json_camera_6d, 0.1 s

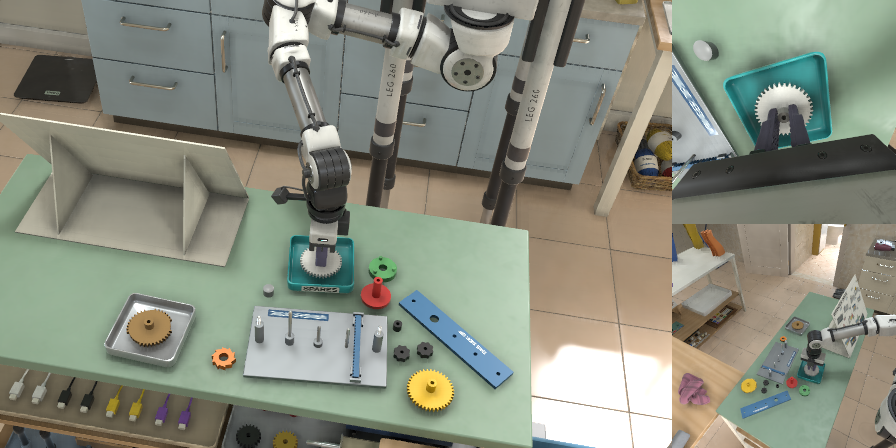R -27 60 1487, -7 68 73, 5 -72 69, 15. Base. Camera 2008, 6 -69 -72
{"arm": {"position": [-0.027, 0.060, 1.487], "rotation": [-0.996, -0.083, -0.015, 0.050, -0.725, 0.687], "gripper": 0.015}, "base": [0.000, 0.000, 0.000]}

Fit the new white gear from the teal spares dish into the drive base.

{"arm": {"position": [-0.023, 0.054, 1.464], "rotation": [-0.996, -0.083, -0.015, 0.050, -0.724, 0.688], "gripper": 0.000}, "base": [0.000, 0.000, 0.000]}
